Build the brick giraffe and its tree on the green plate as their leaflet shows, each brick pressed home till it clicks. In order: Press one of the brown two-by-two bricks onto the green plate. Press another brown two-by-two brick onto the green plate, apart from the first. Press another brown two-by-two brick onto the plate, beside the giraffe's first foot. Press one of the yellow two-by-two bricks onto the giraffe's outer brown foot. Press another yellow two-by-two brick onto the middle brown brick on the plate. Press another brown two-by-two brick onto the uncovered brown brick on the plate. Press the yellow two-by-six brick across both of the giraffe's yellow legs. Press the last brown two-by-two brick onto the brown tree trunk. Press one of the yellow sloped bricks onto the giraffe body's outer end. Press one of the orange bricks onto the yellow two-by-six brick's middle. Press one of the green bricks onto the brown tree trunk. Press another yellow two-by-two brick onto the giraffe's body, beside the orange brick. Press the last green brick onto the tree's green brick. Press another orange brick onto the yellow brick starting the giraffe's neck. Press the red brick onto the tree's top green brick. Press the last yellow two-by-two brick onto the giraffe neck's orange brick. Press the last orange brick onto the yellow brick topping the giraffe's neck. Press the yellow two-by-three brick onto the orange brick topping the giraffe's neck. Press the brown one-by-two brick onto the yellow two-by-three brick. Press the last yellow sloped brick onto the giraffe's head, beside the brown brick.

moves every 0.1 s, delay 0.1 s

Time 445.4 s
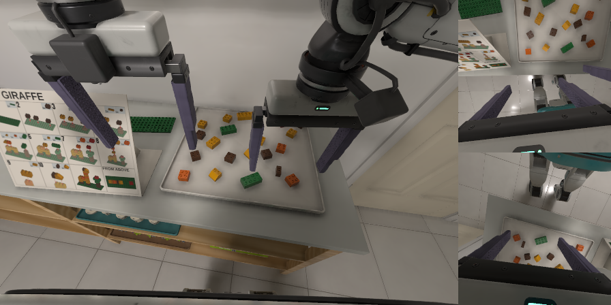C550 R531573301500600500400500502128e604518288 L469555301500600500600500498128e398503283 E501550

hold
B499500503
B495500510
B490500520
B486500531
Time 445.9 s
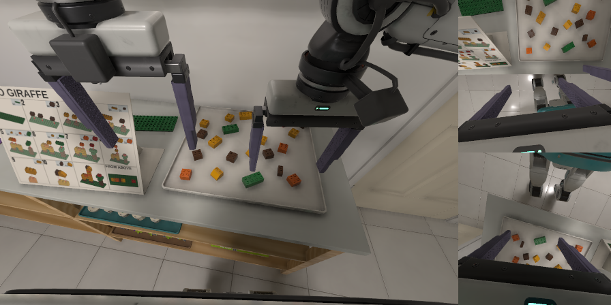C550 R531573301500600500400500502128e604518287 L469555300500600500600500498128e398503284 E501550

B481499540
R499500500 L499500500 B477499549
B474499556
B471498563
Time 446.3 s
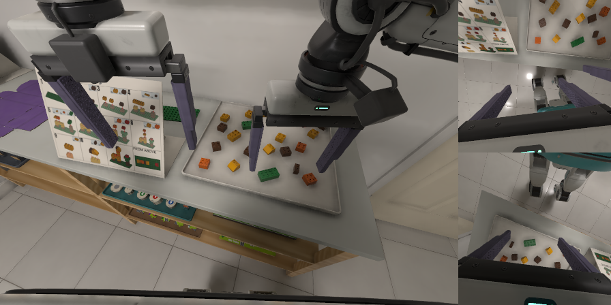C550 R531573301500600500400500502128e604518288 L469555301500600500600500498128e397503283 E501550

L499500499 B468498569
R500500500 B465498574
B464497577
B463497579
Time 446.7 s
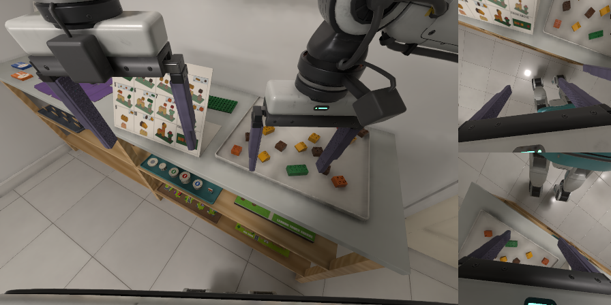C550 R531573302500600500400500502128e606518287 L469555300500600500600500498128e399503287 E501550

B463497580
B464497579
B465497577
B466498574
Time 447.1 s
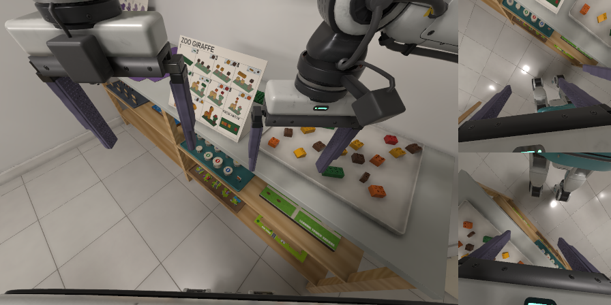C550 R531573302500600500400500502128e606518287 L469555300500600500600500498128e399503287 E501550

B468498569
B471498563
B474499556
L501500501 B477499548
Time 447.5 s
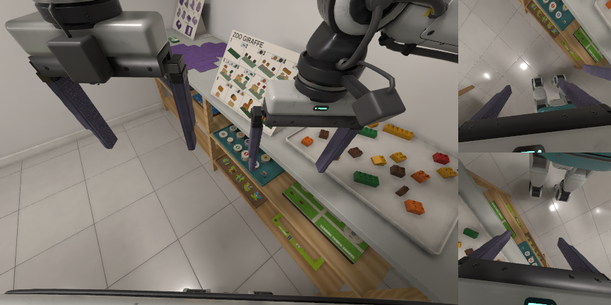C550 R531573302500600500400500502128e605518287 L469555300500600500600500498128e399503286 E501550

B481499540
R501500500 B486500531
B491500521
L501501501 B496500510
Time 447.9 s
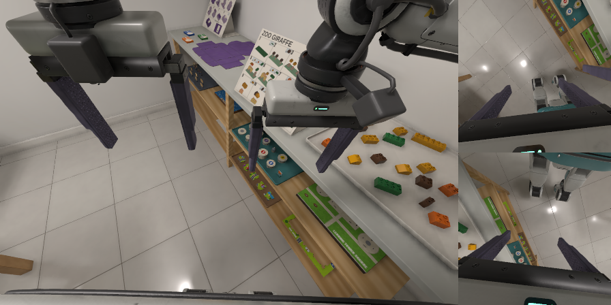C550 R531573302500600500400500502128e604518288 L469555301500600500600500498128e398503284 E501550

R501500500 B502500502
L501500501 B510500499
B521500499
B531500499
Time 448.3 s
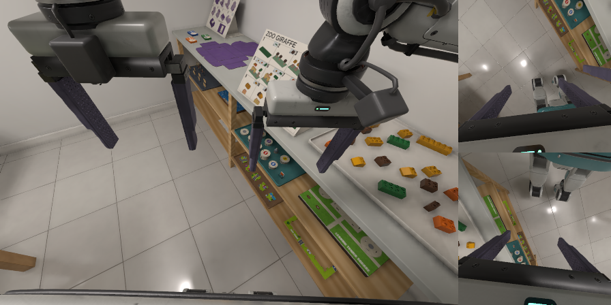C550 R531573302500600500400500502128e604518287 L469555301500600500600500498128e397503282 E501550

B540500498
B548500498
B555500497
B561500497
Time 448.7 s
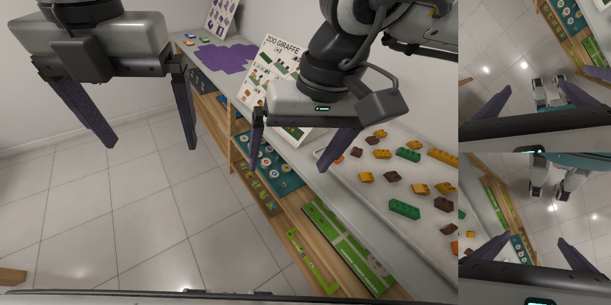C550 R531573301500600500400500502128e604518285 L469554301500600500600500498128e397503280 E501550

B565500497
B567500497
B567500497
B566500497
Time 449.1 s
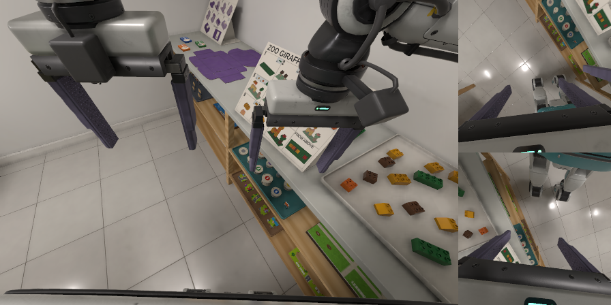C550 R531573301500600500400500502128e604518284 L469555301500600500600500498128e397503279 E501550

B564500497
B560499497
B554499497
B546500498
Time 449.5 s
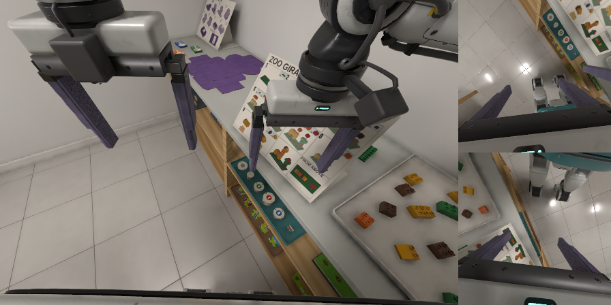C550 R531573301500600500400500502128e604518284 L469555301500600500600500498128e397503279 E501550

B538500499
B530500499
B520500499
B509500499
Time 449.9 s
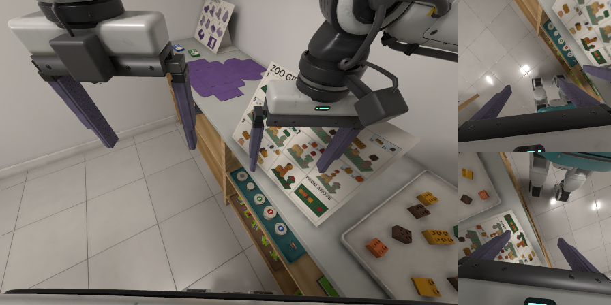C550 R531573301500600499400500502128e604518286 L469555301500600500600500498128e397503281 E501550

hold
hold
hold
hold
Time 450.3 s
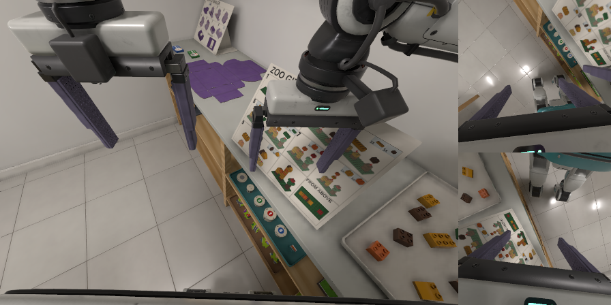C550 R531573301500600500400500502128e604518288 L469555301500600500600500498128e397503283 E501550

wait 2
E496500
E476501
E445502
E413504
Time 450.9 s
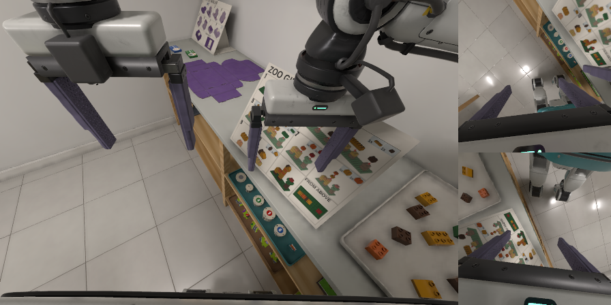C550 R529573302500600500400500500128e602518290 L467555300500600500600500500128e396503280 E500550

E391505
E387505
E401504
E433503
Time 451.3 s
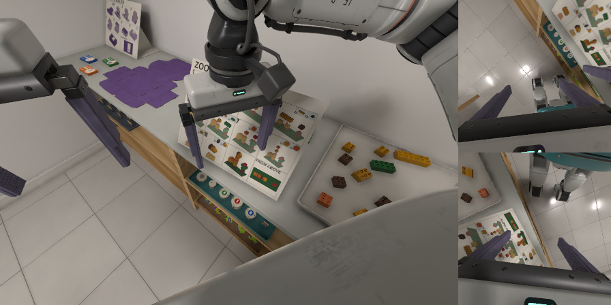C551 R498573307500600500409500459128e570518326 L442554280500600500591500540128e385503234 E476551

hold
hold
hold
hold
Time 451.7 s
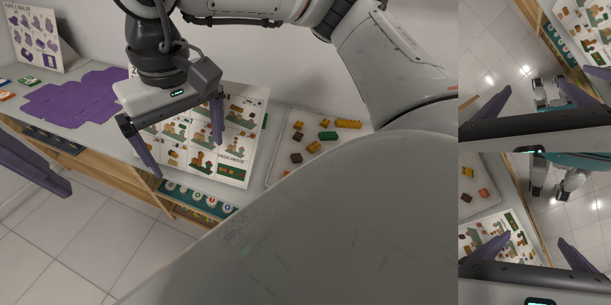C551 R481573305500600500420500440128e546518339 L433554265500600500580500560128e388502207 E463552

hold
hold
R506502500500501500500
R513505501500502500500
R522509502500504500500
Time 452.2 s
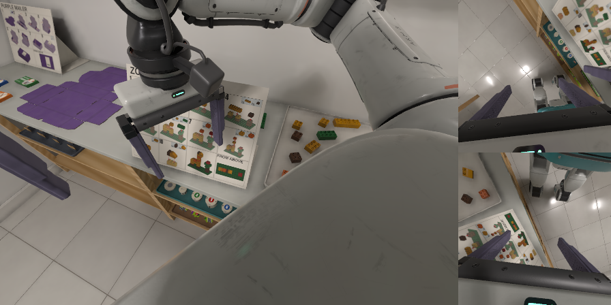C551 R482573305500600500420500440128e547518339 L432554265500600500580500560128e388502207 E463552

R531513503500505500500
R540516505500507500500
R545518508500508500482
R546519510500508499500
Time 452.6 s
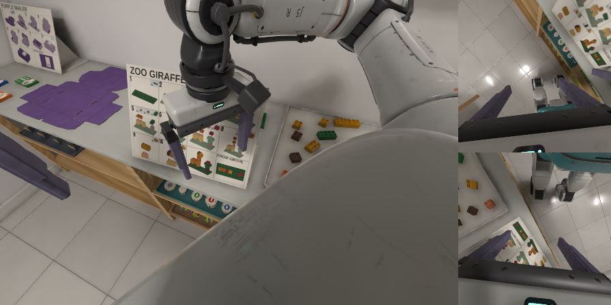C551 R497579306499600500415500448128e561522340 L432554265500600500580500560128e388502207 E463552

R546519512500508499460
R545519514500508499460
R545520515500508499460
R544520517500508499460
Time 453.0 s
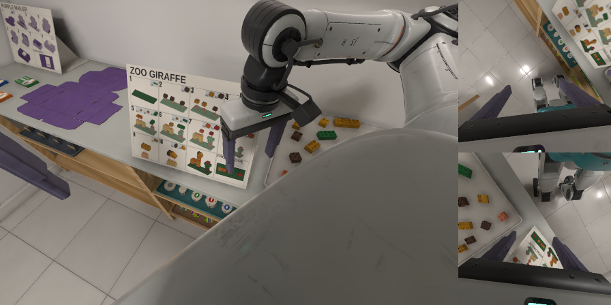C552 R517588312500600500409500458089e586529334 L432554265500600500580500560128e388502207 E463552

R543519519500508499460
R542519522500508499460
R541520524501508500460
R540520525501508500500
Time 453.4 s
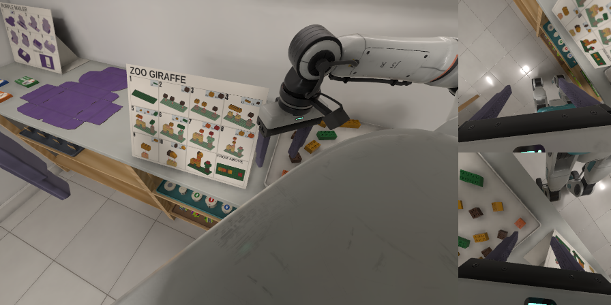C551 R535597321500600499405499470088e608534318 L432554265500600500580500560128e388502207 E463552

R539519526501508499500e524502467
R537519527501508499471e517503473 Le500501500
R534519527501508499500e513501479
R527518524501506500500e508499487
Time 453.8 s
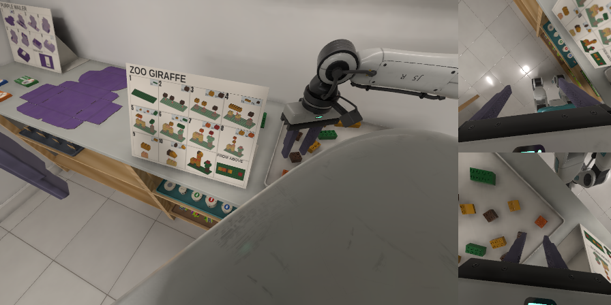C552 R552605332500600500402500481046e620534303 L432554265500600500580500560128e388502207 E463552

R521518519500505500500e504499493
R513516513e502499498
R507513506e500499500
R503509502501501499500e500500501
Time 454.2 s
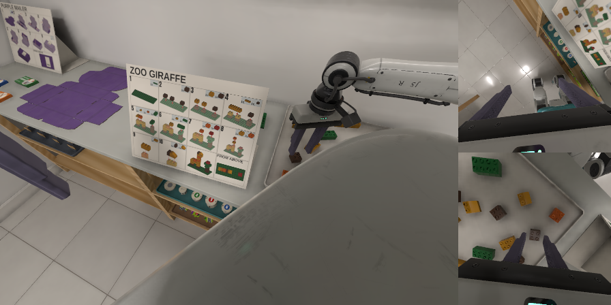C552 R560613340500600499401500487046e622534299 L432554265500600500580500560128e388502207 E463552

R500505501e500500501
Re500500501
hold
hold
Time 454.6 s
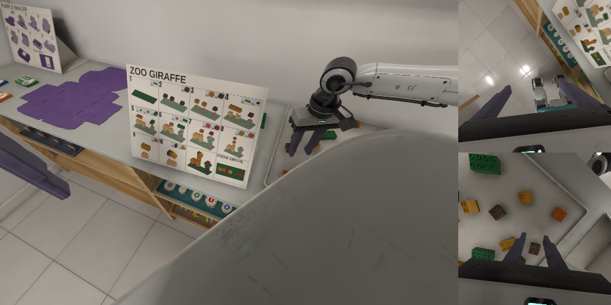C552 R560615340500600500401500488046e622534299 L432554265500600500580500561128e388502207 E463552

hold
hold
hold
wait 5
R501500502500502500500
